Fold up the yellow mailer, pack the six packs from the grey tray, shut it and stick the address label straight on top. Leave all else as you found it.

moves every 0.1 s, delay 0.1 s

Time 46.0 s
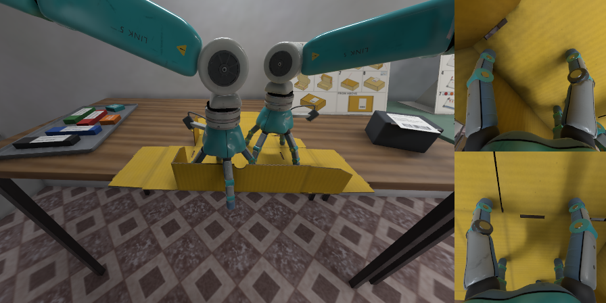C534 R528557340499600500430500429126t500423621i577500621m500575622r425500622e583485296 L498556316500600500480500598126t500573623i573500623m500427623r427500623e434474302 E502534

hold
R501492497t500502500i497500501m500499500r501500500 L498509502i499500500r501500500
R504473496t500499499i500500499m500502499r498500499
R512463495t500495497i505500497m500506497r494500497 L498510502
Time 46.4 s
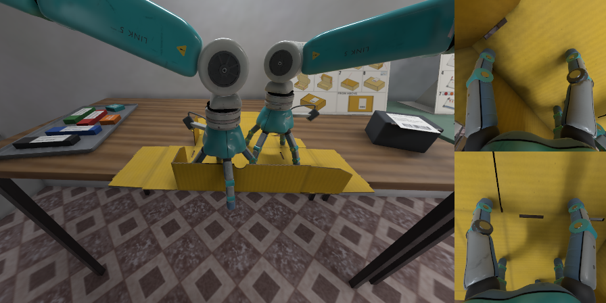C534 R528556338499600500430499428126t500424622i576500622m500574622r425500622e584484296 L499556316500600501480499598126t500573623i574500623m500427623r427500623e434474302 E502534

R521466489500498499500t500494496i507500496m500507496r493500496 L498509501
R531473484499497499500 Li498500501
R537478482499497500500r497500498
R539480480499497500500
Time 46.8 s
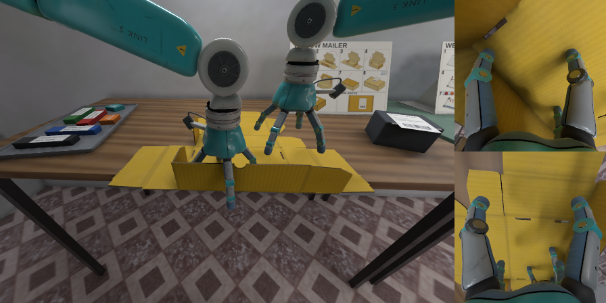C534 R537541334500600500432500426126t500419618i581500619m500580619r420500619e596475294 L499556316500600501480499598126t500573623i574500622m500427623r427500623e434474302 E502534

R538481479499497499500 Lt500498501
R538481479498497499500 Lm500501500
R536482481498497500500 L498510501i497500501
R522489489 Lr502500501
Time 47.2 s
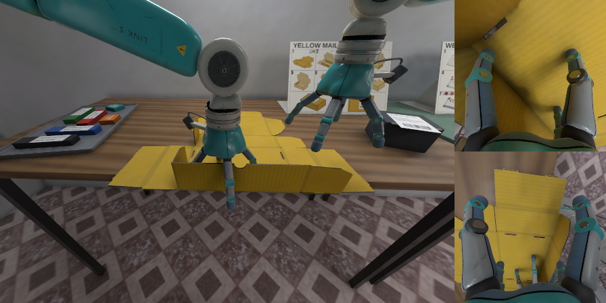C534 R554533324501600499436500423126t500418618i582500618m500581618r419500618e614468285 L499556316500600501480499598126t500573623i574500623m500427623r427500622e434474302 E502534

R507497497
Li497500502
R500500502 Lm500499500
Lr502500502
